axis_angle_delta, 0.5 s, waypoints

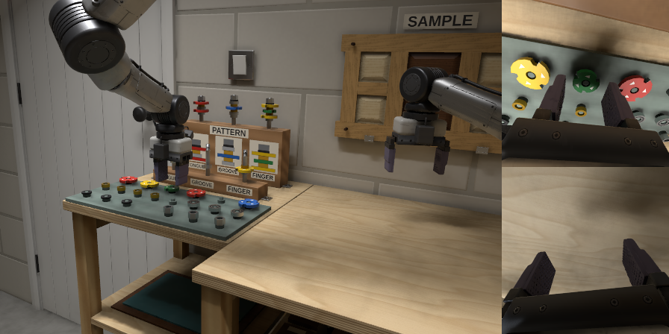R 250 -99 129, 0 0 -100, 0 -100 0, 94. L 349 462 49, 0 0 -100, -39 -92 0, 52. Base. Camera -631 189 325, 97 7 -24, 8 -100 3

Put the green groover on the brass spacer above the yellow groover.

right position: 0.0 0.0 0.0
left position: -0.1 -0.1 -2.0; rotation: 0.12 -0.12 -0.99 0.5; gripper: 4.4
base: 0.0 0.0 0.0
